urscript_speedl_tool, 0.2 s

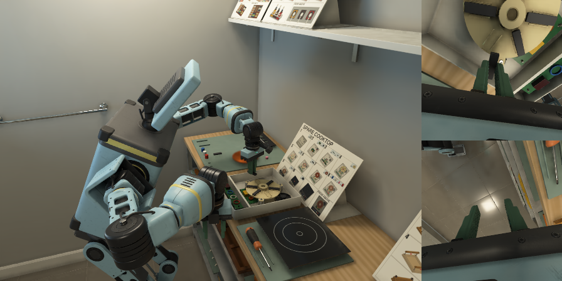R -17 704 807, -1 100 1, 100 1 1, 44. L 165 761 1301, 0 100 0, -75 0 -66, 13. Base. Camera 855, -2 42 91, 100 4 0

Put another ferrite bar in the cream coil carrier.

speedl(in_tool([0.000, 0.000, 0.000, 0.00, 0.00, 0.00]), a=5) # right
rq_move(153) # right
speedl(in_tool([0.222, 0.056, 0.003, 0.01, -0.01, 0.75]), a=5) # left
rq_move(255) # left
set_base([0.000, 0.000, 0.00])
